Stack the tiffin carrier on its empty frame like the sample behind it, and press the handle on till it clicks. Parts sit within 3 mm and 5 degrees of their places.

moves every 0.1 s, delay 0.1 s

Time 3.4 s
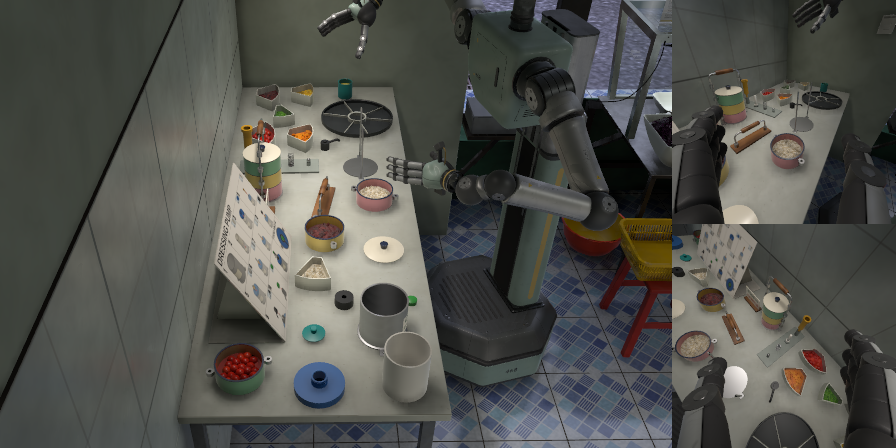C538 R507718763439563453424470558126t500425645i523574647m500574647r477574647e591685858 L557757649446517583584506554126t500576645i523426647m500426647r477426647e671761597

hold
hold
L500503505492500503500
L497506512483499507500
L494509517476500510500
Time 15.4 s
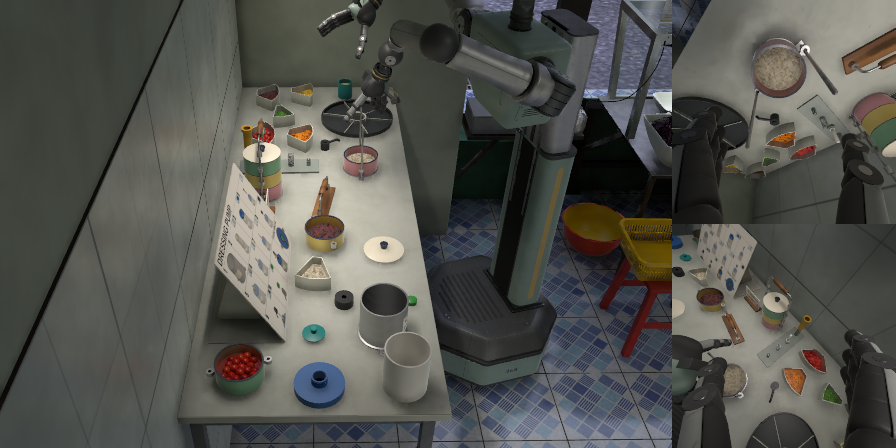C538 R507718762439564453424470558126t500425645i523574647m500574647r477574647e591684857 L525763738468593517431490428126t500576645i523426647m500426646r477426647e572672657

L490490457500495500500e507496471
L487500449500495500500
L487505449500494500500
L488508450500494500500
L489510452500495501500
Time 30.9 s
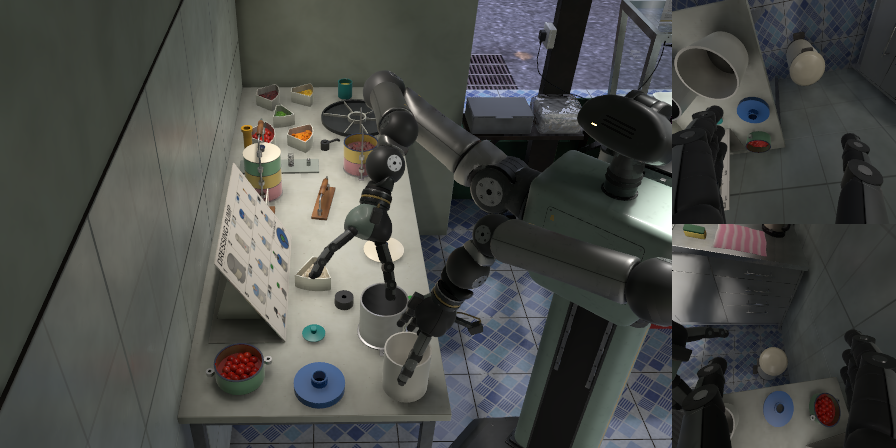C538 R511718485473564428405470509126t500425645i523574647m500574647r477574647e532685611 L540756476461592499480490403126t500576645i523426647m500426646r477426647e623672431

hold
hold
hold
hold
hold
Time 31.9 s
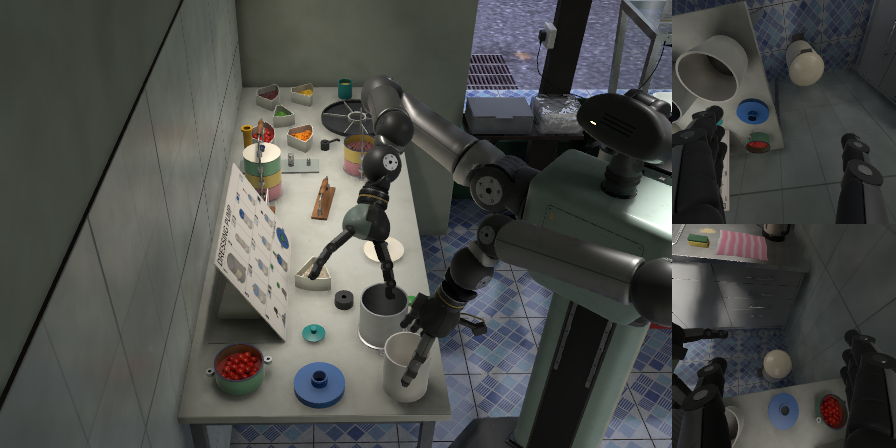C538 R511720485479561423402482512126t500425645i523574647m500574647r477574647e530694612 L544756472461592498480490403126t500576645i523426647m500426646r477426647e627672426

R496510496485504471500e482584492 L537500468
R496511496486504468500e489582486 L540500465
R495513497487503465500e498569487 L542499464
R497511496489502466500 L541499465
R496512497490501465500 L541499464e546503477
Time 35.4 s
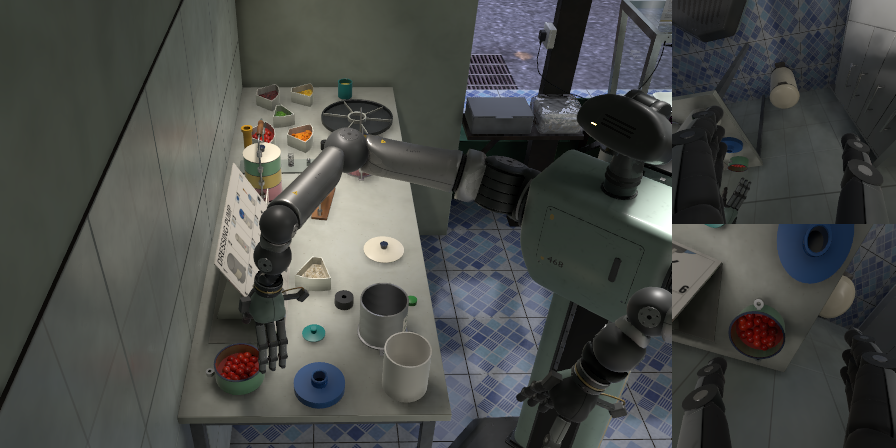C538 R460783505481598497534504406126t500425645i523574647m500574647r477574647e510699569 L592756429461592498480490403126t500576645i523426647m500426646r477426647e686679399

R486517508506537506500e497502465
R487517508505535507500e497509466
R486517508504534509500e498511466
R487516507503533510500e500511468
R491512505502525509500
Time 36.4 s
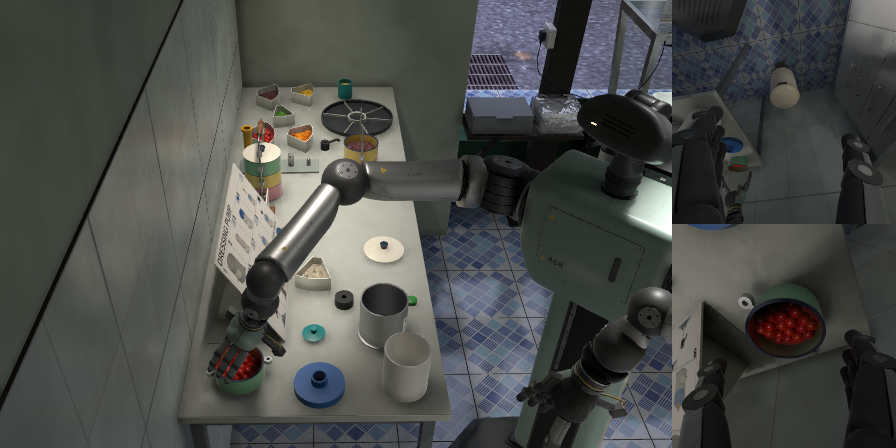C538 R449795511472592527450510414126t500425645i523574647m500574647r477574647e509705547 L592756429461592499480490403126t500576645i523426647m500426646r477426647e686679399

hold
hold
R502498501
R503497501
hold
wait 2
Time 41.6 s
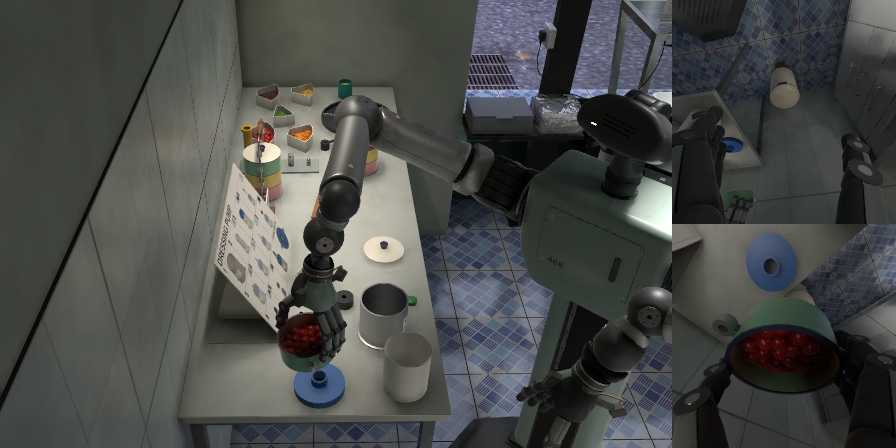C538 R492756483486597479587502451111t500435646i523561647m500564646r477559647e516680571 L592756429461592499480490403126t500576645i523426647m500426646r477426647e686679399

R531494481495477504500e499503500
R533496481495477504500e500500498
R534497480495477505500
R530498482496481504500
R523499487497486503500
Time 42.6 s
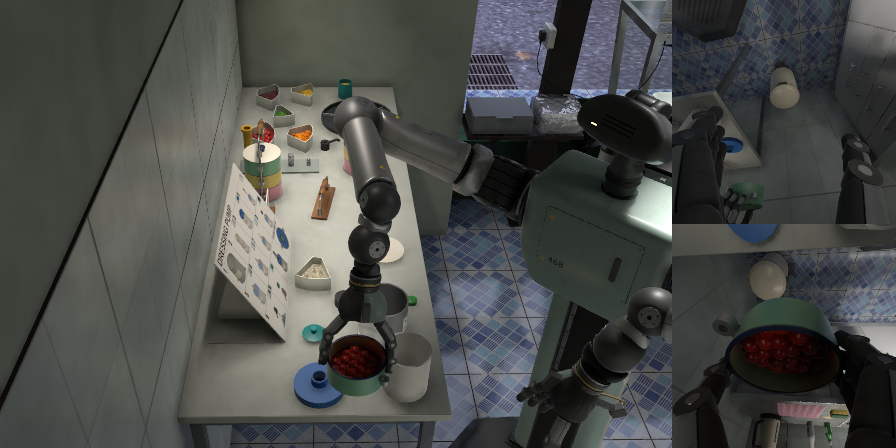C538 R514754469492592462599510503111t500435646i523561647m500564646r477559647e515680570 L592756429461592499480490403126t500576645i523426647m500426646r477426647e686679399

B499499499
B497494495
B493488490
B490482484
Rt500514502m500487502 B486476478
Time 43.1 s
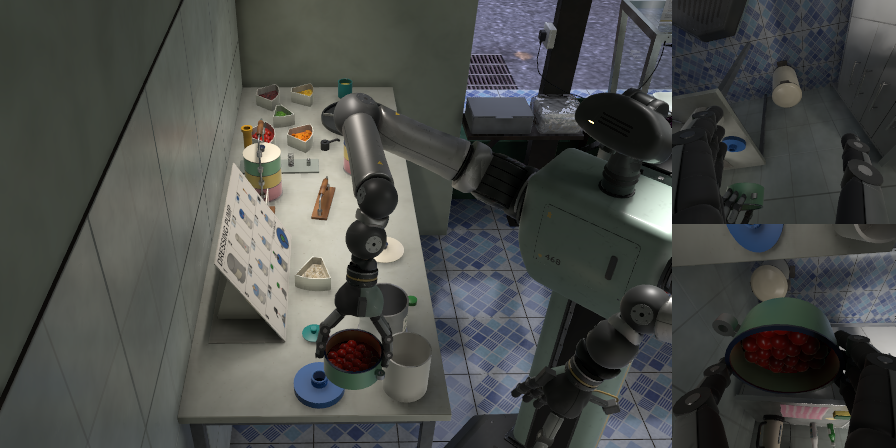C538 R511755477491592463599510500111t500435646i523561647m500564646r477559647e515680579 L588756435461592500477490403126t500576645i523426647m500426646r477426647e681679403

B482469473
B479464469
B477461465
B473456459
B471453457
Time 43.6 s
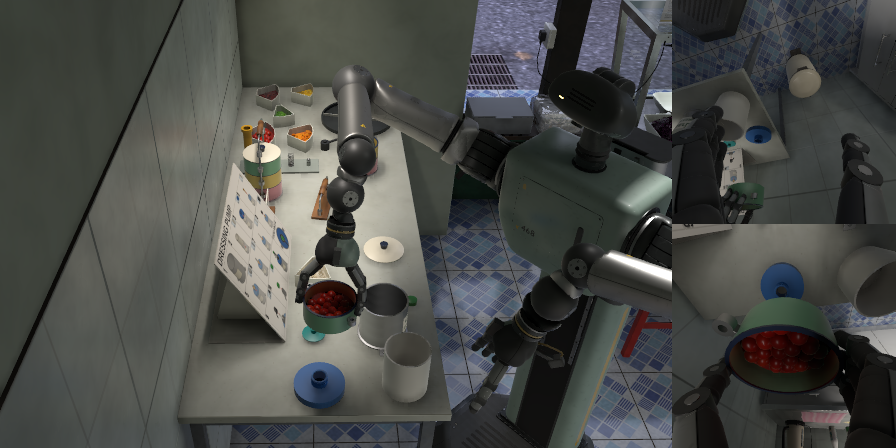C538 R498754519486592464599510488111t500435646i523561647m500563646r477559647e516680619 L569756467461592505465490407126t500576645i523426647m500426646r477426647e658679423

B469450454
B467447451
B465444449
R501498501 B463441447
B462439445
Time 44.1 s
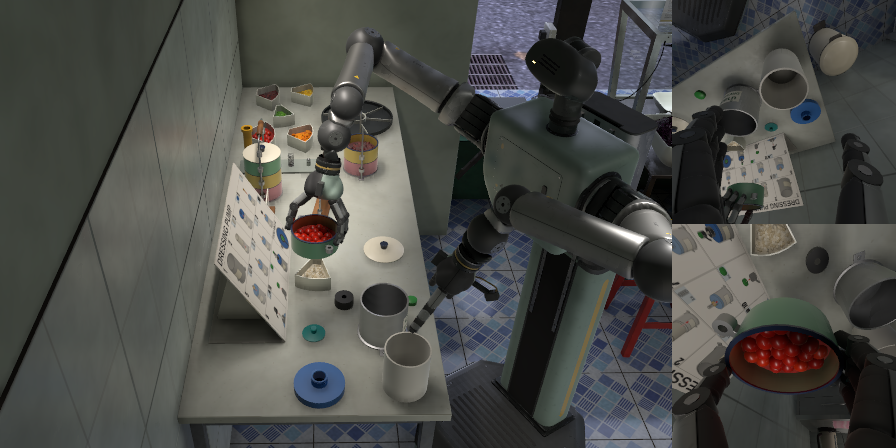C538 R490755582480592467595510469111t500435646i523561647m500563646r477559647e527680677 L550756518463592512448490415126t500576645i523426647m500426646r477426647e629679458

B462439444
B463440445
R502498498500500501500 B462440445
B463441446
B466445450
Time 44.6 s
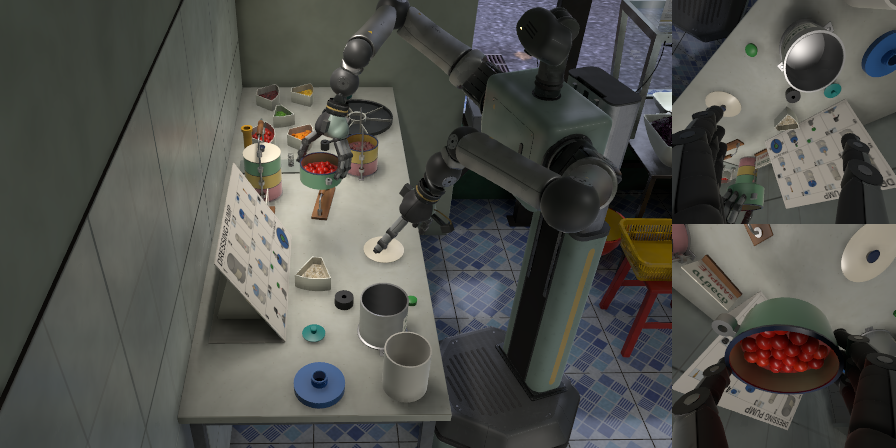C538 R496755653472592472586511450111t500435646i523561647m500563646r477559647e551681738 L541756578467592519431490428126t500576645i523426647m500426646r477426647e605679502

B467447451
L500501497 B468449453
B471452457
B474456460
B477461465
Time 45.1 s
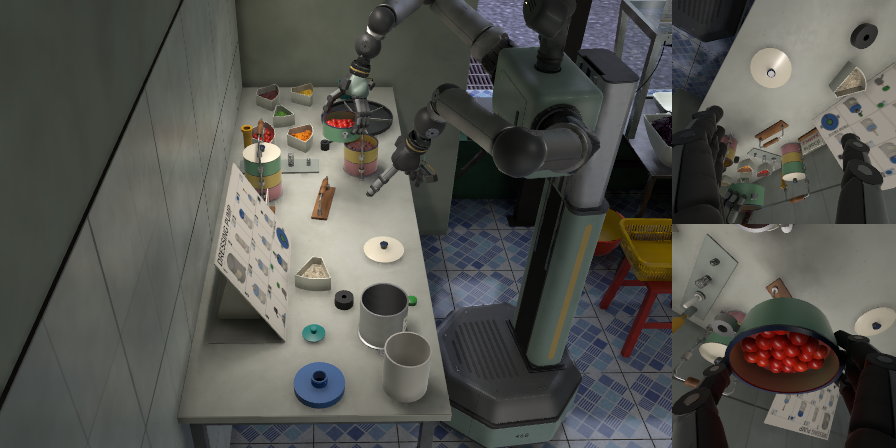C538 R511755710468592477576510436111t500435646i523561647m500563646r477559647e581681783 L542756628471592524420490441126t500576645i523426647m500426646r477426647e593679542

B479466470
B482471474
B486477478
B490483484
B494488489
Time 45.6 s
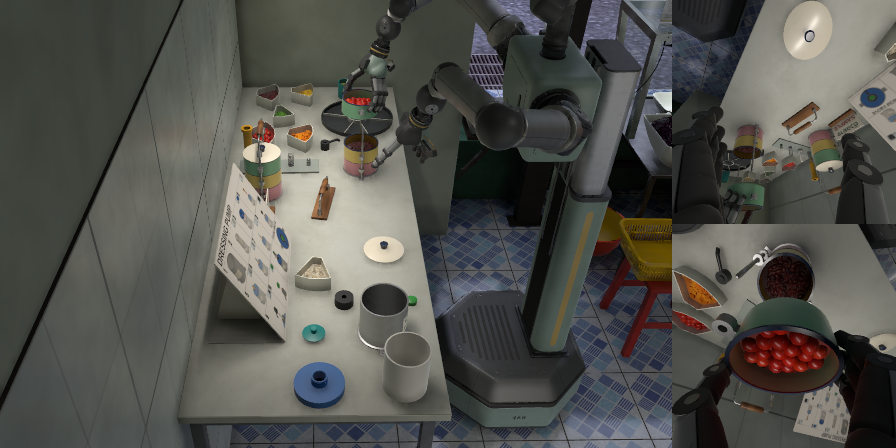C538 R524754738466592480570511429111t500435646i523561647m500563646r477559647e600681806 L548756654473592527415490449126t500576645i523426647m500426646r477426647e590679564

B497494495
hold
hold
hold
hold
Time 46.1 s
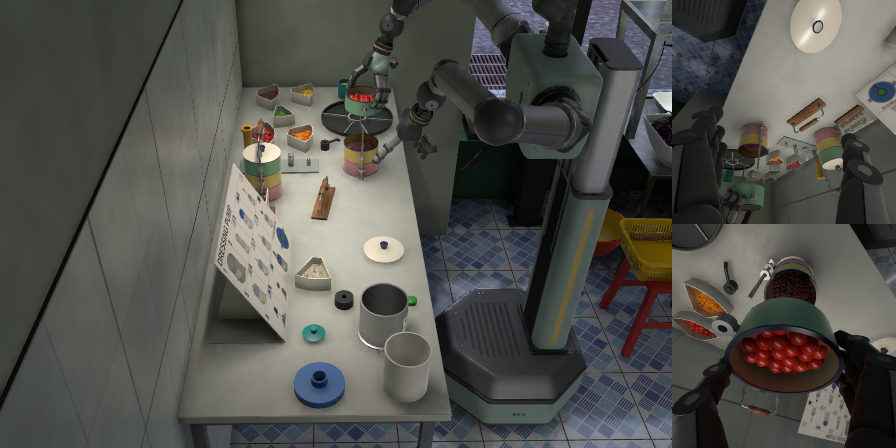C538 R525754740466592481569511428111t500435646i523561647m500563646r477559647e601680807 L548756655473592528414490449126t500576645i523426647m500426646r477426647e590679566

hold
hold
hold
hold
hold
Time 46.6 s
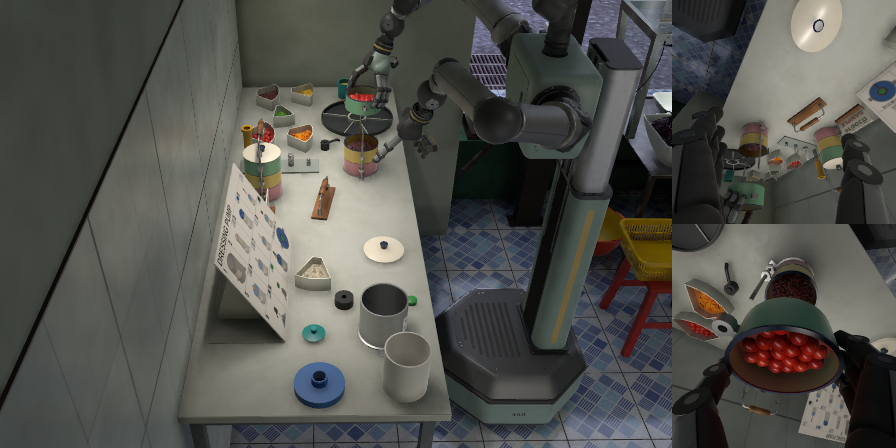C538 R525754741466592481569511428111t500435646i523561647m500563646r477559647e602680807 L548756656473592528414490450126t500576645i523426647m500426646r477426647e590679566

R499507496501499499500
R498516494501499497500
R499522495
R501523497
R502522499
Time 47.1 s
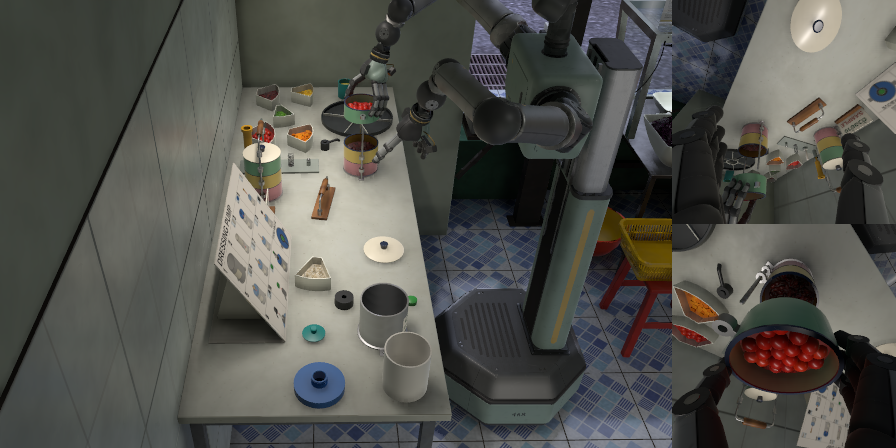C538 R524764739469593481570509429111t500435646i523561647m500563646r477559647e597683806 L548756656473592528414490450126t500576645i523426647m500426646r477426647e590679566

R502518500
R502515499
R502514498e495503497
R501520498
R501526499
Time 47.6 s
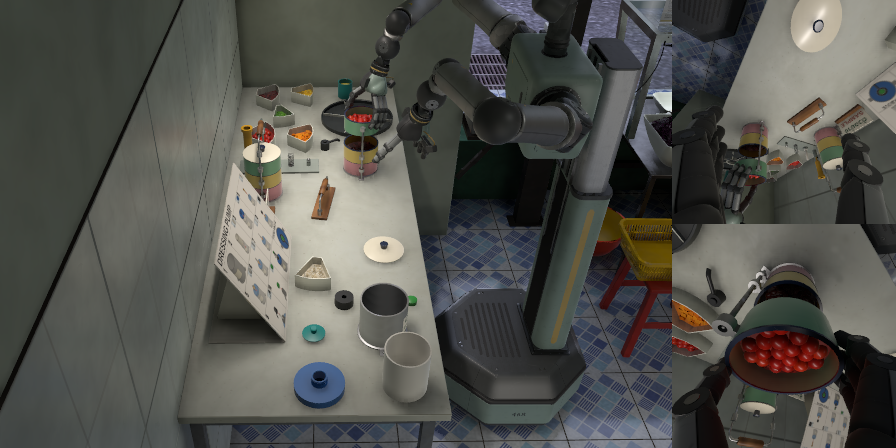C538 R524774739468593481570509429111t500435646i523561647m500563646r477559647e595687806 L548756656473592528414490450126t500576645i523426647m500426646r477426647e590679566

R501527499
R501521499
R502515499
R502510499
R502504499
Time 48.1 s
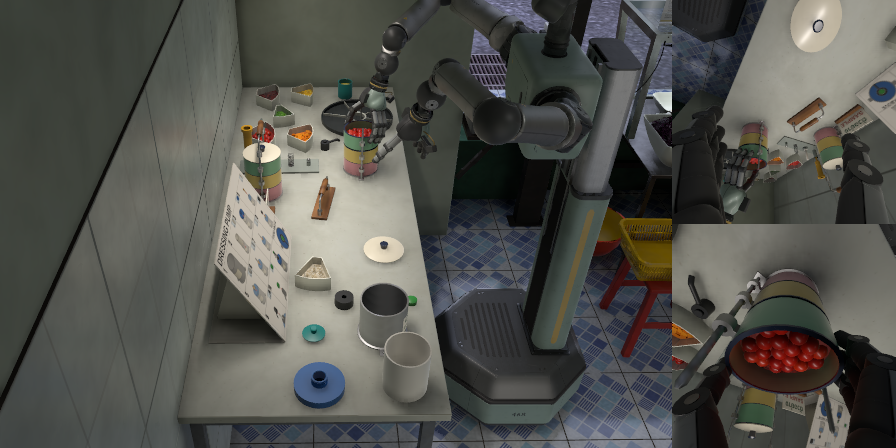C538 R524786739468593481570509429111t500435645i523561647m500563646r477559647e593693806 L548756656473592528414490450126t500576645i523426647m500426646r477426647e590679566

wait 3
R501501499t500513502i500496501m500488502r500497501
Rt500507503i500508500m500494503r500510499
Rt500498502i500522495m500502502r500527493
Rt500494501i500532488m500505501r500536487
R501501499t500490499i500527488m500509500r500534483
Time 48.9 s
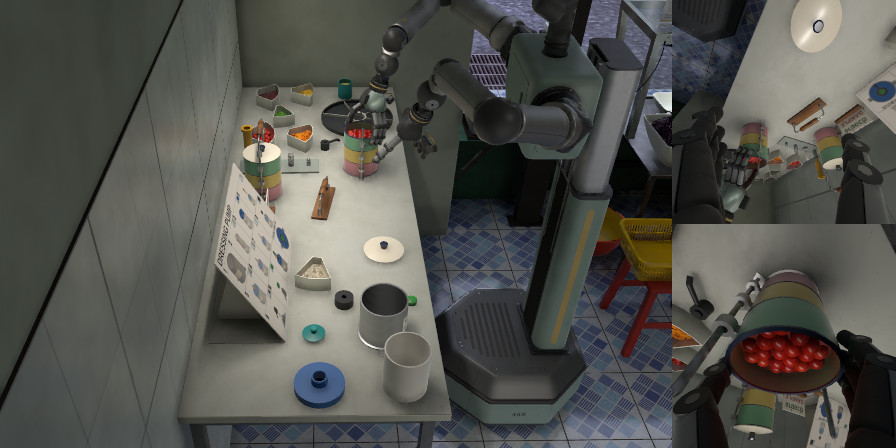C538 R524786739468593481570509429115t500433646i523575645m500566647r477575644e592693806 L548756656473592528414490450126t500576645i523426647m500426646r477426647e590679566

Ri500518489
Ri500510493
Ri500508494
hold
R501492499t500504500m500496500 L504498494
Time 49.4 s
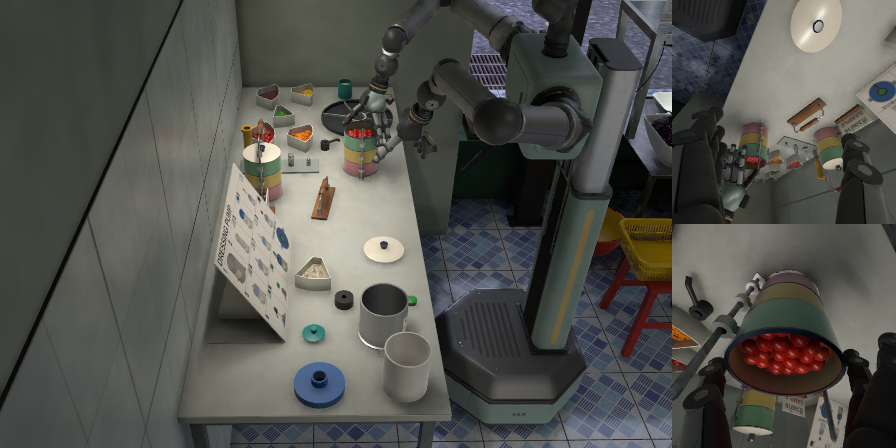C538 R524787739468593481570509429126t500424645i523601630m500574647r477602630e592693806 L548756656473592528414490450126t500576645i523426647m500426646r477426647e590679566

R501479499t500507500m500493500 L508494485
R501464499t500510499m500490499 L514490474
R501452498t500510499m500490499 L519487465
R502448493t500509499m500490499 L521486460
R503451486t500508500m500490500 L521485458
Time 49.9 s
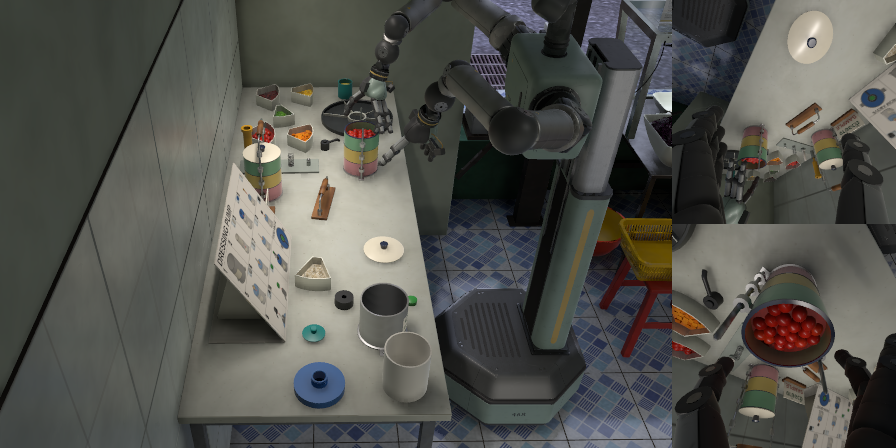C538 R524770739468593481570509429108t500435645i523603629m500562647r477602629e596686806 L555751644473592528414490450126t500576645i523426647m500426646r477426647e604683553

R505465473t500507500m500490500 L521486459e540513474
R507484457499499500500t500506500m500489500e482483477 L520486460
R508499447498499500500t500507500m500489500e475488471 L517488466
R509506445t500507500m500488500e473492468 L513491474
R508508446498500500500t500508500m500495500e473495466 L508495484
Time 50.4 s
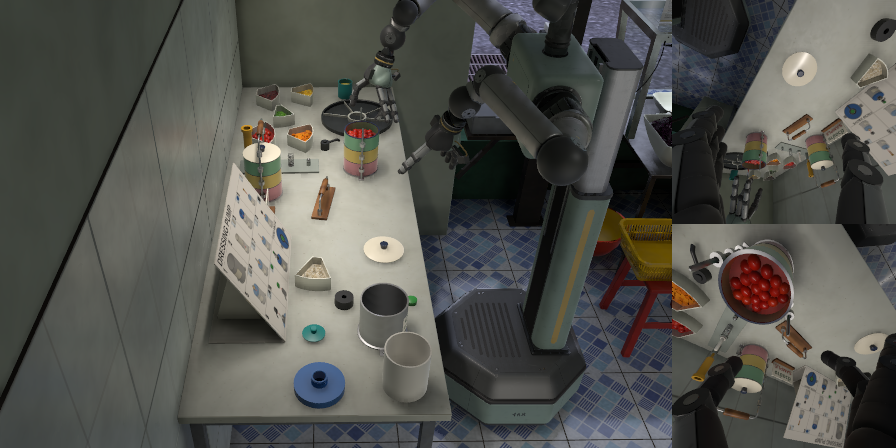C538 R527759719468593479570508429084t500445645i523603629m500546647r477602629e587677793 L565744624472592528414490450126t500576645i523426647m500426646r477426647e624691541

R509511446t500509500m500495500
R509512447498499500500t500509500m500496500 L502499499
R509515449498499500500t500509500
R509518450497499500500t500498500e477506460
R509520451t500503500i500498501m500490499r500498502
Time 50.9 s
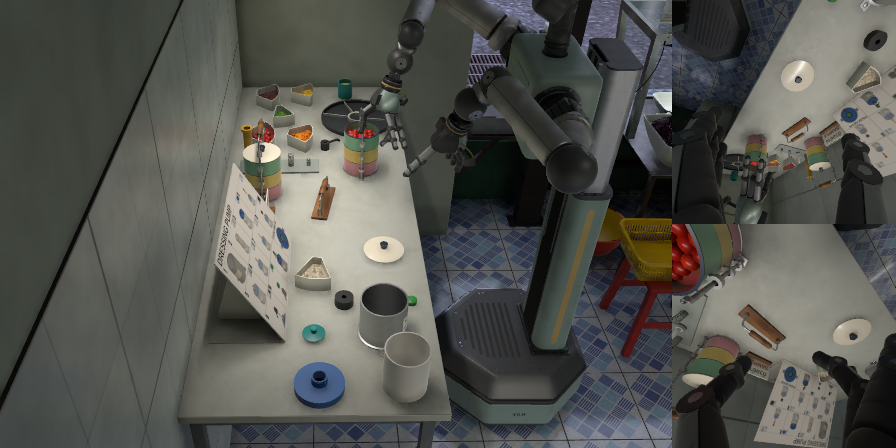C538 R532767686469592476571505430065t500456645i523603629m500539647r477602629e573678772 L566743621473592528414490450126t500576645i523426647m500426646r477426647e625692540

R509521451498500500500t500499500i500499500m500499500r500500499
R509521451498500500500t500504499i500501499m500501500
R508521452498499500500t500504499
R509522450498499501500t500505500e487516454
R508523452498500501500i500499501m500494499r500503497e491515454
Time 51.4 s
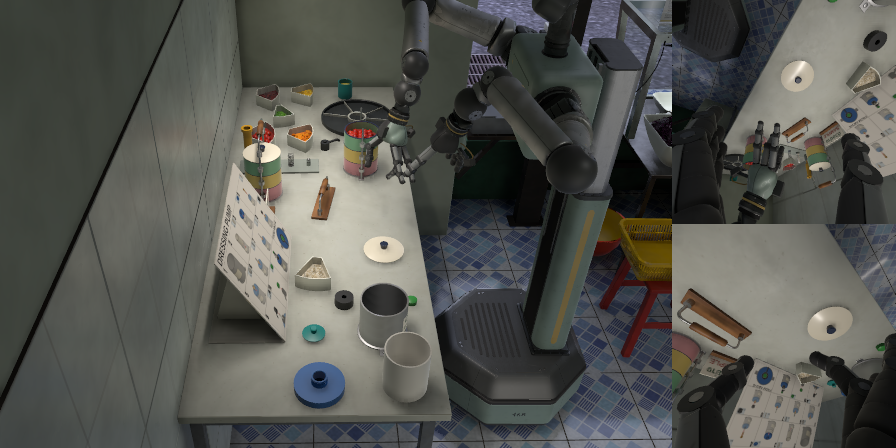C538 R536778662470591473571503430062t500458645i523603628m500537646r477599633e564685747 L566743621473592528414490450126t500576645i523426647m500426646r477426647e625692540

R508525453498500500500i500499501m500501500r500502498e493520455
R508527455498499500500t500501500e495524458
R508529457498499500500e498525459
R507525464r500502498
R506520473498500501500
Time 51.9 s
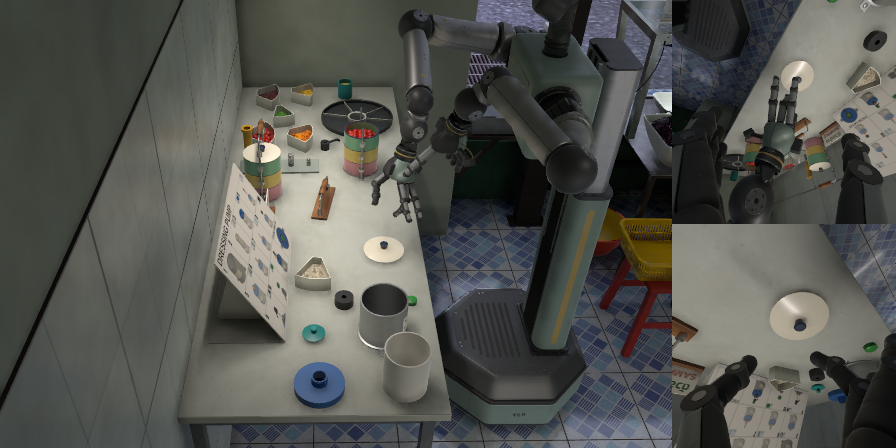C538 R540793636470591470572501431059t500460645i523602629m500538646r477597634e562697723 L566744621473592528414490450126t500576645i523426647m500426646r477426647e625692540

R503512485
R502505495r500504497
hold
hold
Rr500504496
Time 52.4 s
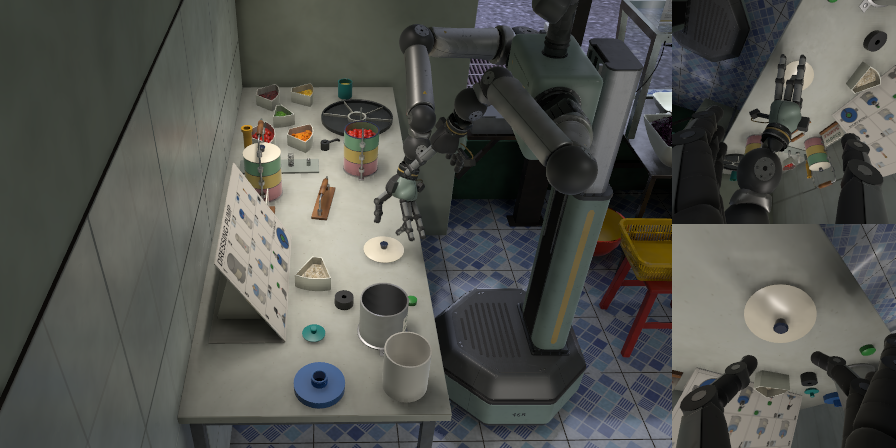C538 R541798630470590469572500430060t500460645i523602629m500538646r477598633e562700719 L566743621473592528414490450126t500576645i523426647m500426646r477426647e625692540

Rr500504496
hold
R501499503 L501499502
hold
hold
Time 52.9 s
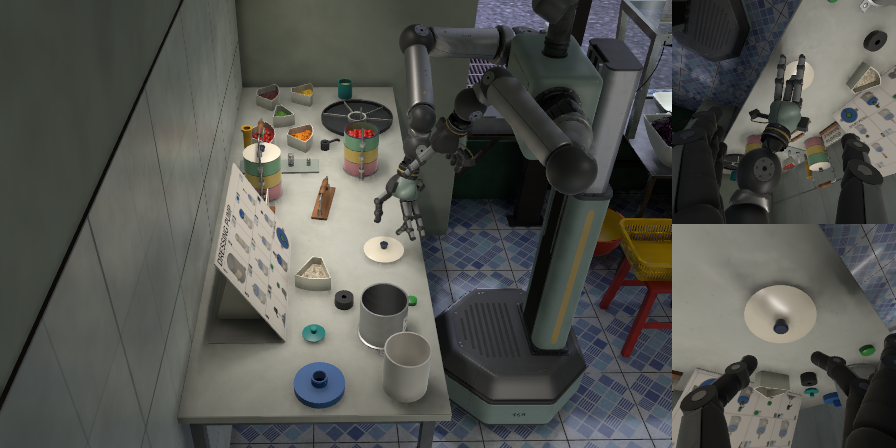C538 R541798631470590469572500431060t500460645i523602629m500538646r477599633e562700720 L566743621473592528414490450126t500576645i523426647m500426646r477426647e625692541

hold
R500510500t500501500m500499500
R499520499t500505500m500495500
R498523499t500508500m500492500
R498522498
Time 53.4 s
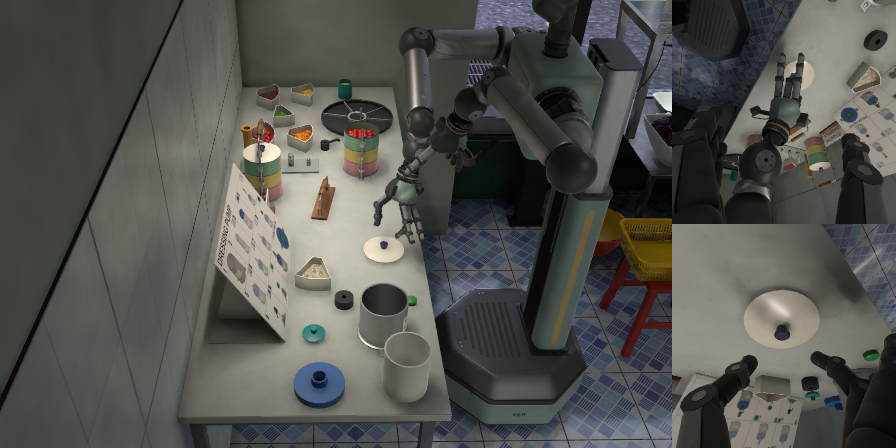C538 R540804630470590469572500430056t500462645i523602629m500536646r477599633e562705718 L566743621473592528414490450126t500576645i523426647m500426646r477426647e625692541

R499520498t500505499i500499501m500493499r500503497
R500516499t500501500i500500499m500499500r500504496e501509496
R500512500t500503500m500497500
R500509499t500503500i500501500m500496500r500504496
R500505500t500509498i500498502m500487497r500502499
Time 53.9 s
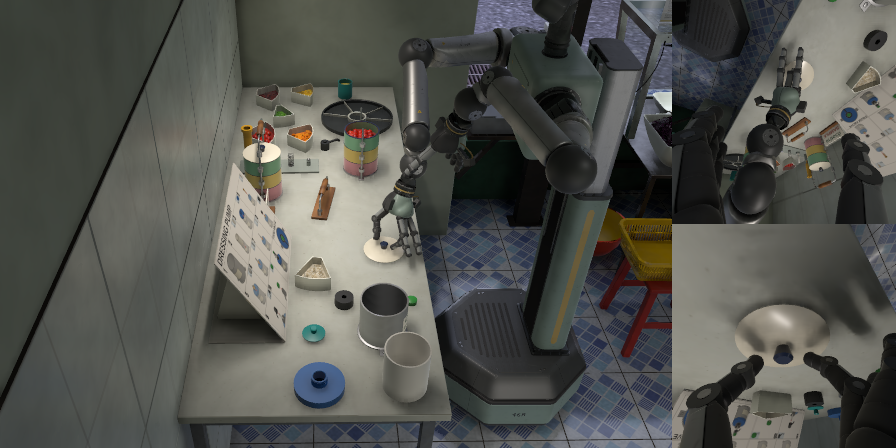C538 R539813629470590469572500430043t500468645i523602629m500529646r477598633e562710716 L566743621473592528414490450126t500576645i523426647m500426646r477426647e625692541

Rt500502500i500501500m500499500r500504496
R501499501t500504499i500500501m500495499
Rt500499501i500501499m500505502
Rt500500501m500501501r500502498
Rt500503501m500498501
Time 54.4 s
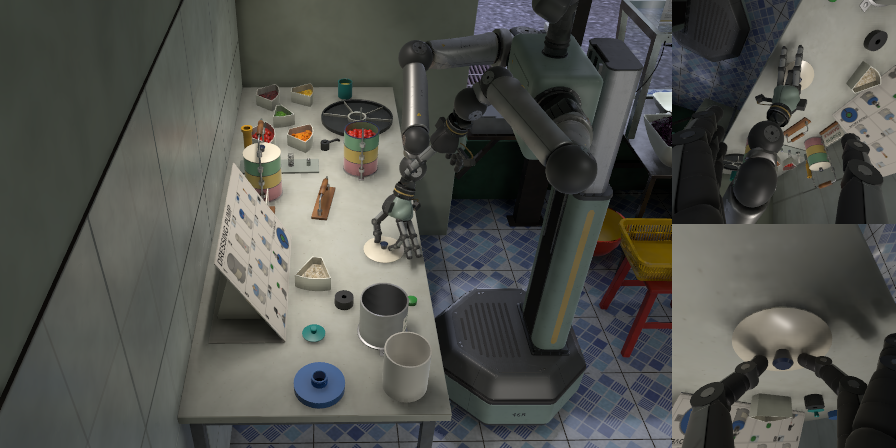C538 R539814629470590469572500430034t500473644i523602630m500525646r477602629e562711716 L566743621473592528414490450126t500576645i523426647m500426646r477426647e625692541

Rt500507500m500493500
Rt500510500m500490500
Rt500512500m500490500
R501499500t500503499i500499501m500495498r500499501
Rt500506497i500496504m500489495r500497503
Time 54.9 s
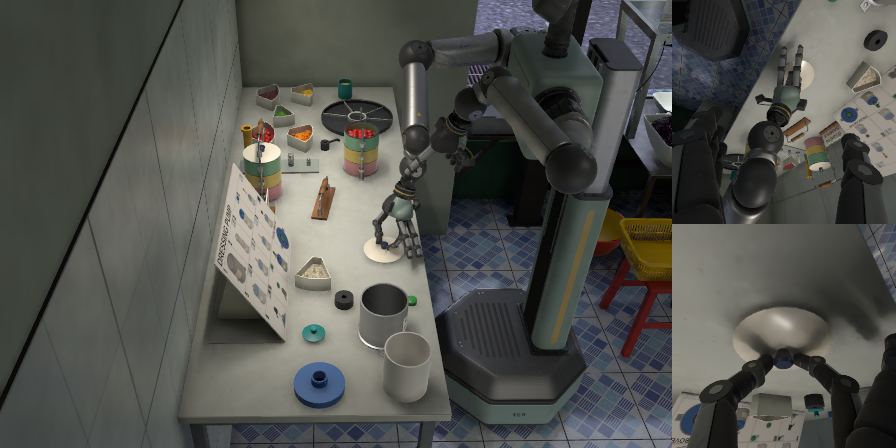C538 R539814629469590469572500430019t500480645i523602629m500518647r477602629e562711716 L566743621473592528414490450126t500576645i523426647m500426646r477426647e625692541

Rt500508496i500494505m500484493r500494505
R501497501t500505498i500494505m500492497r500494505
R501486504t500504499i500494505m500494498r500494505
R500473507i500494505r500494505
R499461516500501500500i500493505r500493505 L502499502
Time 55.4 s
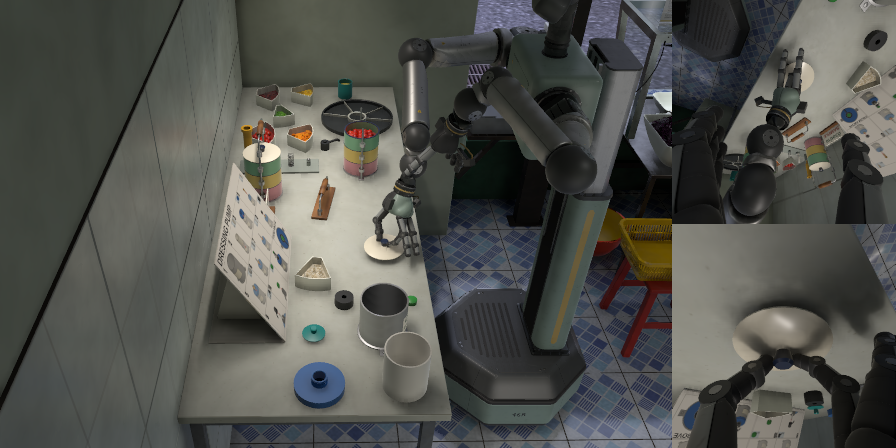C538 R539808630470590469572500431019t500480645i523595636m500517646r477595636e562707718 L566743621473592528414490450126t500576645i523426647m500426646r477426647e625692541

R498456525500502499500t500506498i500495503m500491497r500493504e498469526
R497454531500503499500t500507497i500497502m500489496r500493504e500466530
R497455535500505500500t500509497i500496503m500488495r500493504
R497459538501506500500t500510497i500494503m500486495r500493504
R496462541501508499500t500511496i500497502m500484493r500493504
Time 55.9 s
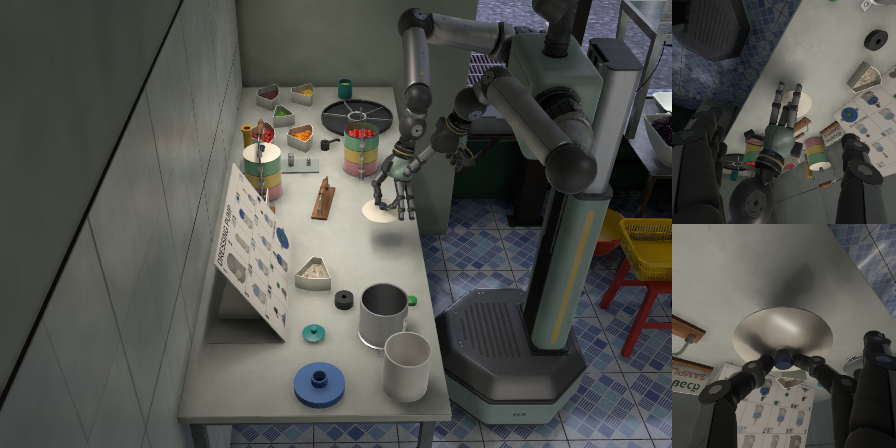C538 R537785647468590471567500426018t500480644i523587641m500516646r477584642e562690735 L566743621473592528414490450126t500576645i523426647m500426646r477426647e625692541

R495465544501509499500m500483493
R495468546500509499500t500512496i500498501m500482493r500496502e510479539
R496472547500509500500i500499500
R495474549501509500500
R495478551501509500500i500498501
